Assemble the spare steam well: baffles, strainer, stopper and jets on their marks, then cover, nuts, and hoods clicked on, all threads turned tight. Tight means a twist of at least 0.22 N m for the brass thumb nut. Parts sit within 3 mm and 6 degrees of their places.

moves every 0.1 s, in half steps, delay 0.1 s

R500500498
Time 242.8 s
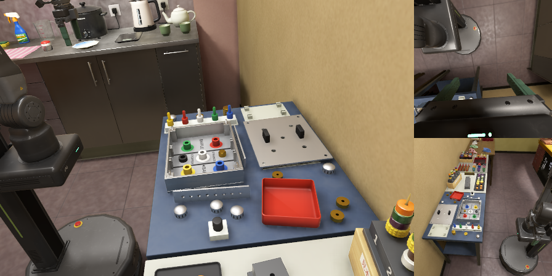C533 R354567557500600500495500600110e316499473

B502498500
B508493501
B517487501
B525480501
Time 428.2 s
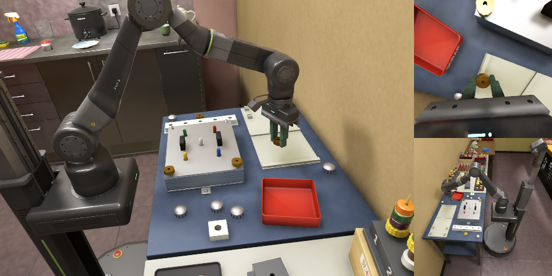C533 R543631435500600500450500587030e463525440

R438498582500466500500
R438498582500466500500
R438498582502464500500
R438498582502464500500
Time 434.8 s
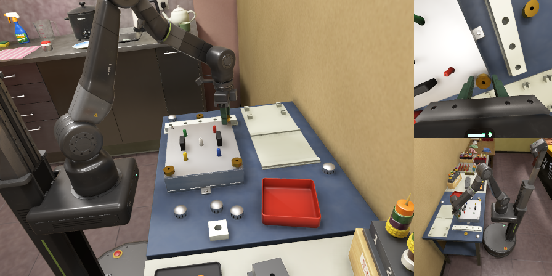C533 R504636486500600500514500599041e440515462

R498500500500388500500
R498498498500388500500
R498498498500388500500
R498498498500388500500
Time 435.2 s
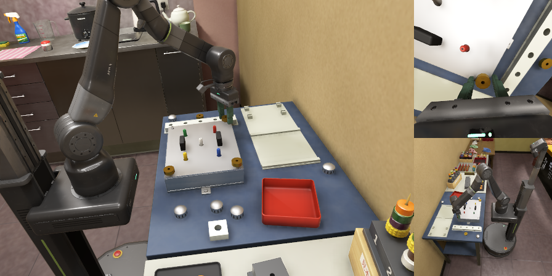C533 R505636486500600500436500577041e441515462

R498498498500388500500
R498498498500388500500
R498498498500388500500
R498498500500388500500
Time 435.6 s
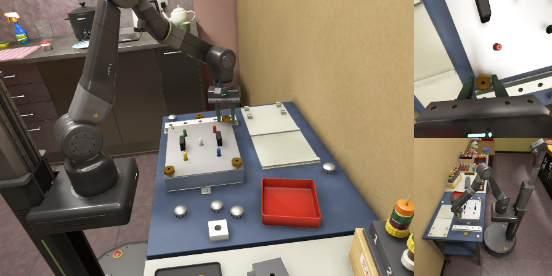C533 R505636486500600500400500504041e441515462

R498498500500388500500
R496498497500388500500
R496498497500388500500
R498498498500388500500
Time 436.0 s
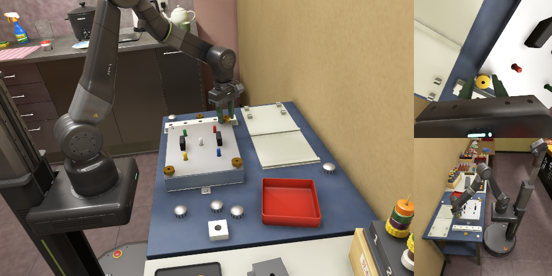C533 R504636486500600500430500429041e441515462

R498498500502388500500
R498498498502388500500
R498498498500394498460
R498498498500430498500
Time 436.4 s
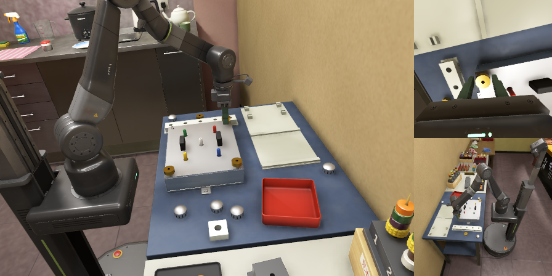C533 R504636486499600500506500400041e441515462

R498498500500470500500
hold
hold
hold
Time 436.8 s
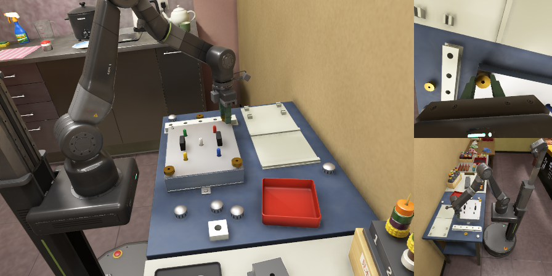C533 R504636486500600500538500407032e440515462

hold
R498498498500546500500
R498498498500592500500
R498498498500610500500
R498498498500612500500
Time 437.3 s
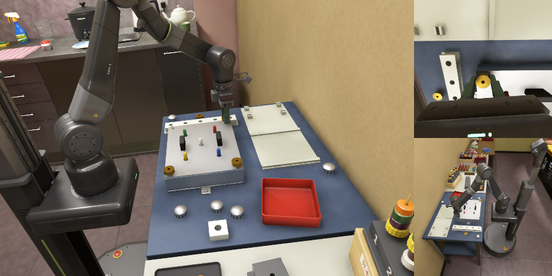C533 R504636486500600500505500400032e440515462

R498498498500612500500
R498498498500612500500
R498498498500612500500
R498498498500614500500
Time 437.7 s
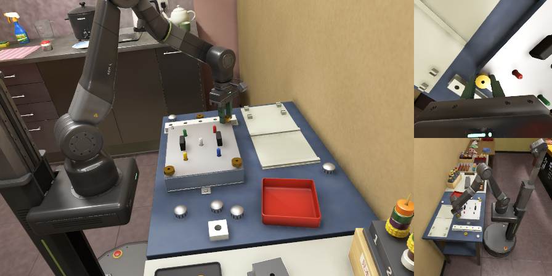C533 R504636486500600500430500429032e440515462

R499498496500614500500
R499498496500612500500
R499498496500612500500
R499498496500612500500
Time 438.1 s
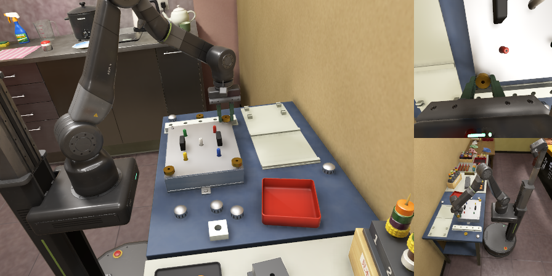C533 R504636486500600500400500494032e441515462

R499498496500612500500
R496498497500612500500
R496498497500612500500
R496498497500612500500
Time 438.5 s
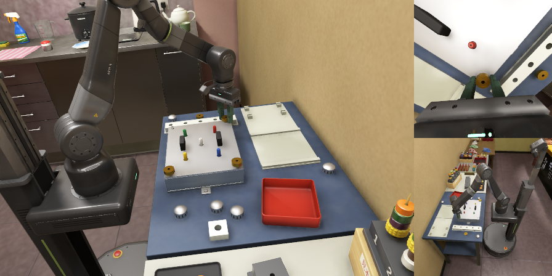C533 R505636486500600500429500570032e441515462

R496498497500614500500
R496498497500614500500
R496498497500612500500
R496498497500612500500
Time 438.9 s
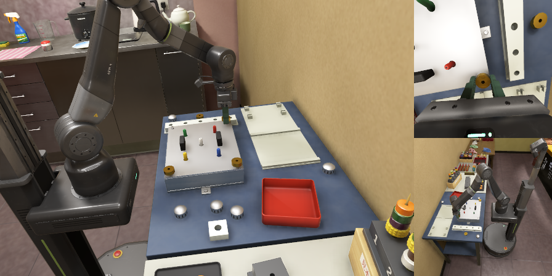C533 R505636486500600500515500599032e440515462

R496496497500612500500
R496496497500612500500
R496496497500612500500
R496496497500612500500
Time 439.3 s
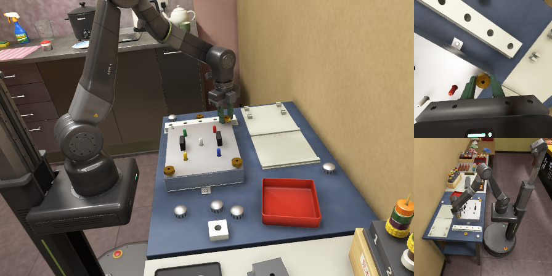C533 R505636486500600500583500556032e440515462

R498496500500612500500
R498496500500612500500
R498496500500614500500
R498496500500606500510
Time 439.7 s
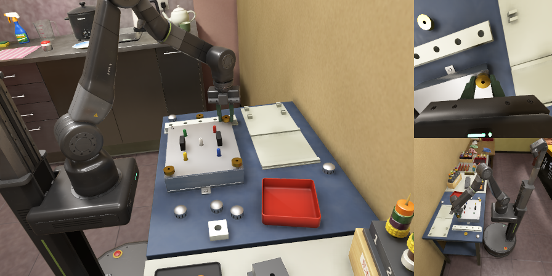C533 R504636486500600500597500476032e440515462

R498496498500568500509
R498496498500526500500
R498498498500506500500
hold
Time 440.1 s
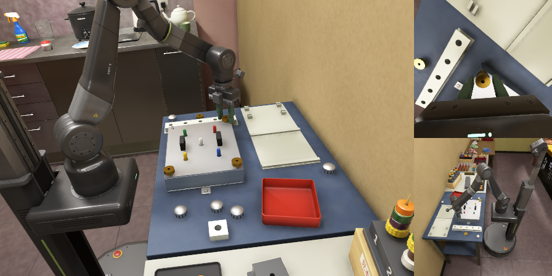C533 R504636486500600500572500431042e440515462

hold
hold
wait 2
R498498500500454500500
R498498500500408500500
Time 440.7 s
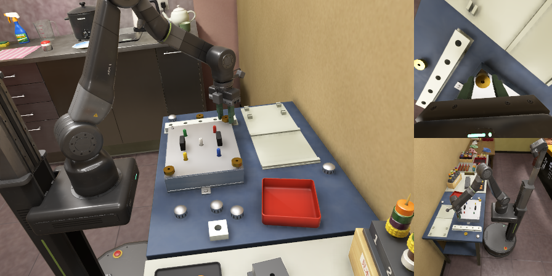C533 R504636486500600500574500433041e440515462

R498498498500388500500
R498498498500388500500
R498498498502388500500
R498498498500388500500
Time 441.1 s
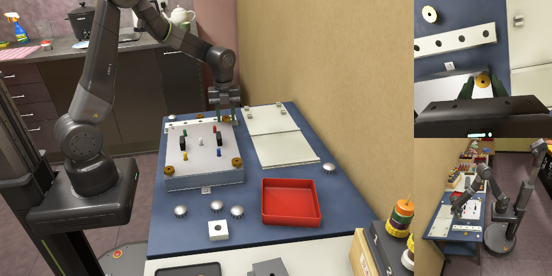C533 R504636486500600500600500509041e440515462

R498500498500388500500
R496500499500388500500
R498498500500388500500
R498498498500388500500
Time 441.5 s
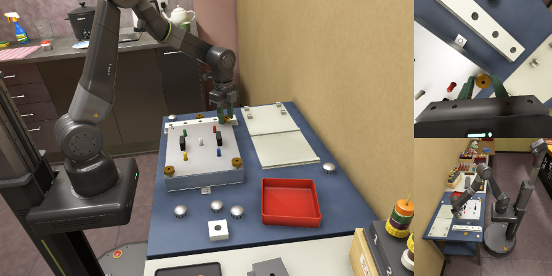C533 R504636486500600500569500573041e440515462

R498498498500388500500
R498498498500388500500
R498498498500386500500
R498498498500386500500
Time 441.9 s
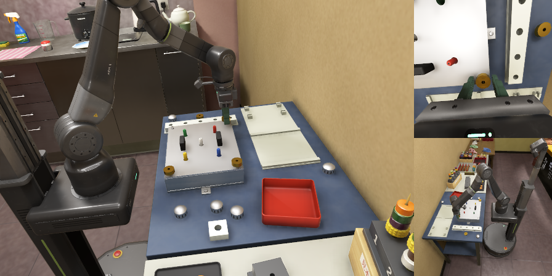C533 R504636486500600500482500598041e440515462

R498500500500388500500
R498500500500388500500
R498498498500388500500
R498498498500388500500
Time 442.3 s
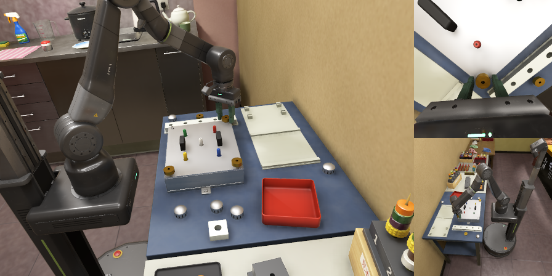C533 R504636486500600500414500552041e441515462

R498498498500388500500
R498500500500388500500
R498498498500388500500
R498498498500388500500
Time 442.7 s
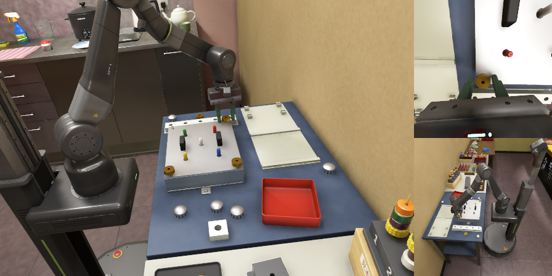C533 R504636486500600500404500472041e441515462

R498498498502388500500
R498500500502388500500
R498498498500388498500
R498498498500388498500
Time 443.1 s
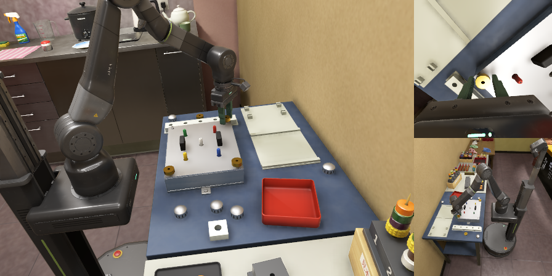C533 R505637486500600500457500410041e441515462

R496498497500388500500
R498500500500394500460
R498498500500430500500
R498498498500470500500
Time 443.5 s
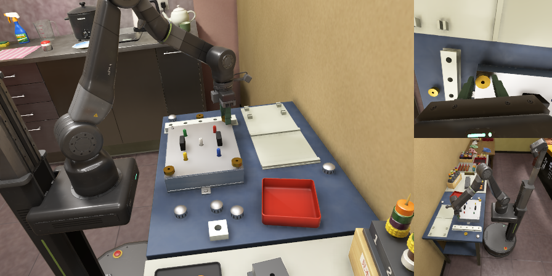C533 R504637486500600500533500406040e441515462

hold
hold
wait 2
R498498498500546500500
R498498498500592500500
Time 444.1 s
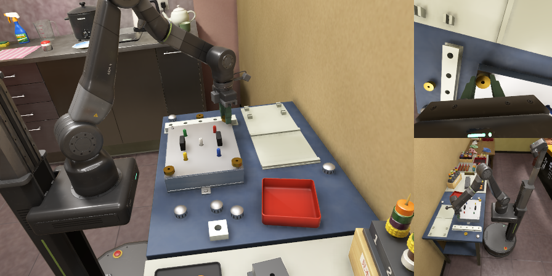C533 R504637486500600500539500408031e441515462

R498498498500610500500
R498498498500612500500
R498498498500614500500
R498498498500612500500
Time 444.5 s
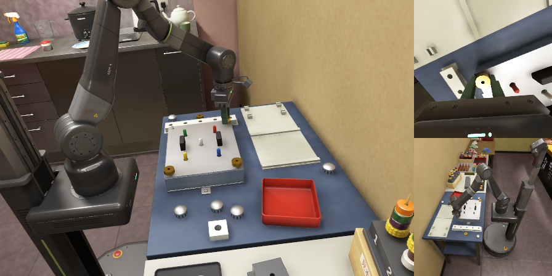C533 R504637486500600500466500406031e441515462

R498498498500612500500
R498498498500612500500
R498498498500612500500
R498498498500612500500
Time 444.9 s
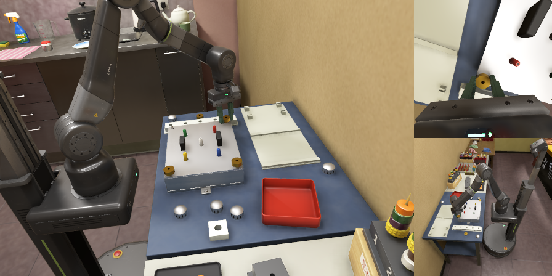C533 R504637486500600500407500462031e441515462

R498498498500614500500
R498498498500614500500
R498498498500612500500
R498498498500612500500
